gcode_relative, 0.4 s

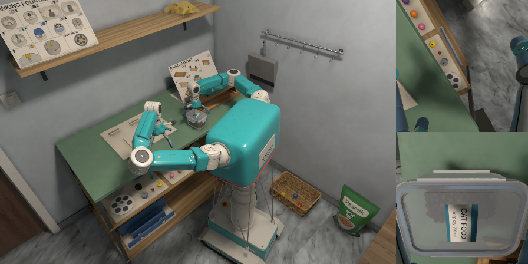R 475 -187 86, 0 0 -100, 61 -79 0, 126, tips 0 -89 112, 88 0 113, 0 90 112, -89 0 112. L 368 272 239, 0 -1 -100, -100 -8 0, 126, tips 0 73 123, 96 0 109, 0 -73 123, -96 0 109. Base. Camera -462 985 1167, 48 -60 -64, -82 -57 -7

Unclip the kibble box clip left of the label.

T1 G91 G1 X0.0 Y0.2 Z-9.7 A0.2 B0.0 C0.0 S126.1
T1 M100 (index) -0.4 0.0 0.8
T1 M100 (middle) 0.0 -1.8 1.7
T1 M100 (ring) 0.7 0.0 1.1
